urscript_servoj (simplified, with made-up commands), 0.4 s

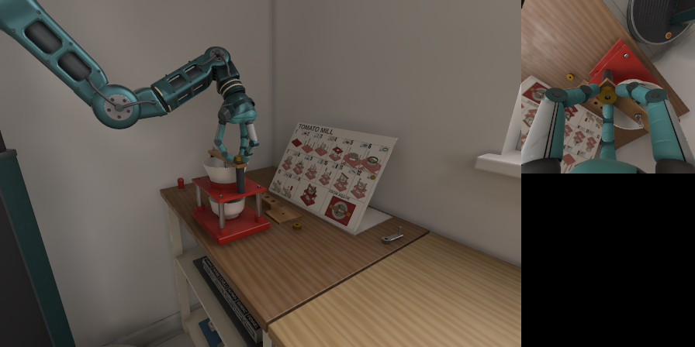R joints -46 29 88 -40 -103 -118, 447 289 235, 0 0 -100, -86 51 1, 27, tips 0 -23 150, 19 11 150, -18 10 151. Torso joints 800. Base. Camera 662 -374 420, -22 92 -32, 97 23 -1
servoj([-0.8114, 0.5148, 1.5429, -0.6935, -1.8043, -2.0551])
rq_move(208)
set_thumb([0.000, -0.023, 0.150])
set_index([0.019, 0.011, 0.150])
set_middle([-0.018, 0.010, 0.151])
set_torso([0.800])
set_base([0.000, 0.000, 0.0000])

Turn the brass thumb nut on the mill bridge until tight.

servoj([-0.7064, 0.3831, 1.7666, -0.1929, -1.4757, -2.8798])
rq_move(196)
set_thumb([0.000, -0.029, 0.152])
set_index([0.024, 0.014, 0.153])
set_middle([-0.018, 0.010, 0.153])
set_base([0.000, 0.000, 0.0001])
